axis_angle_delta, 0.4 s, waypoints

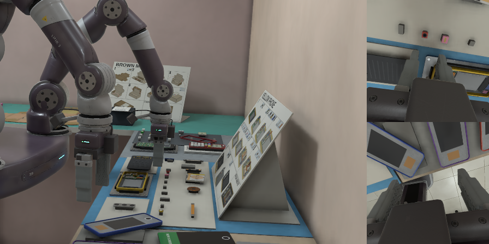R 354 -225 123, 0 0 -100, 0 -100 0, 94. L 373 288 47, -1 0 -100, 16 -99 0, 30. Base. Camera 694 -1142 455, -17 97 -19, 98 18 5

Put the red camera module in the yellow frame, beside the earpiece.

right position: 0.0 0.0 -0.1
left position: 3.9 1.7 -1.3; rotation: 0.51 -0.86 0.02 0.3
